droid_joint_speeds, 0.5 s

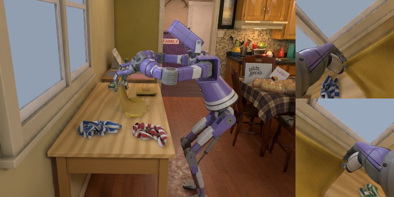R joints 115 43 -79 102 42 -71 63, 649 -141 1023, 28 0 -96, 96 0 28, 0, tips 16 44 121, 21 59 125, 4 58 124, -13 55 122. L joints 116 42 -81 102 42 -70 64, 650 137 1022, 28 0 -96, -96 0 -28, 1, tips 16 -42 122, 21 -58 125, 4 -58 124, -12 -54 122. Torso joints 392. Base. Camera 487 1797 1450, -2 -95 -30, -100 2 2

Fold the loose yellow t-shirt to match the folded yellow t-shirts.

[-0.16, -0.20, -0.10, -0.48, -0.19, 0.37, -0.03, 1.00, 0.000, 0.000, 0.000, 0.000, 0.000, 0.000, 0.000, 0.000, 0.000, 0.000, 0.000, 0.000, -0.17, -0.20, -0.07, -0.49, -0.17, 0.36, -0.06, 1.00, 0.000, 0.000, 0.000, 0.000, 0.000, 0.000, 0.000, 0.000, 0.000, 0.000, 0.000, 0.000, 0.002, 0.000, 0.000, 0.000]
